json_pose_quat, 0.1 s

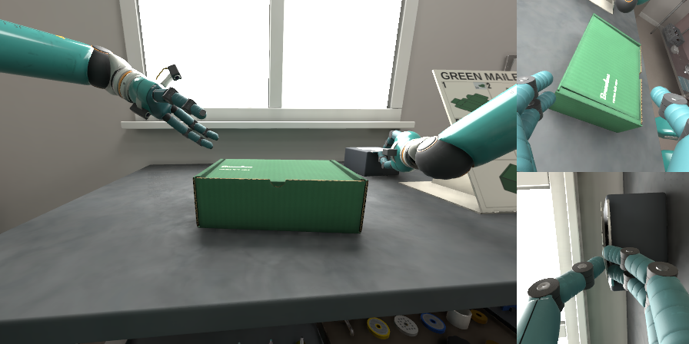R 778 -292 85, 99 -13 -6, -6 -1 -100, 0, tips 0 -6 145, 12 8 147, -12 12 148. L 574 146 146, -8 -88 -48, -88 -16 44, 99, tips 0 59 145, 12 -58 147, -12 -58 147. Base. Camera 191 8 154, 97 9 -23, 9 -100 0
{"right": {"position": [0.778, -0.292, 0.085], "rotation": [0.448, -0.485, 0.544, -0.518], "gripper": 0.000, "thumb": [0.000, -0.006, 0.145], "index": [0.012, 0.008, 0.147], "middle": [-0.012, 0.012, 0.148]}, "left": {"position": [0.574, 0.146, 0.146], "rotation": [0.453, 0.726, -0.461, 0.236], "gripper": 0.099, "thumb": [0.000, 0.059, 0.145], "index": [0.012, -0.058, 0.147], "middle": [-0.012, -0.058, 0.147]}, "base": [0.000, 0.000, 0.000]}

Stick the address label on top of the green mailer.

{"right": {"position": [0.776, -0.280, 0.101], "rotation": [0.452, -0.474, 0.542, -0.526], "thumb": [0.000, -0.003, 0.143], "index": [0.012, 0.004, 0.145], "middle": [-0.012, 0.005, 0.145]}, "left": {"position": [0.573, 0.147, 0.147], "rotation": [0.453, 0.725, -0.461, 0.236], "thumb": [0.000, 0.059, 0.146]}}
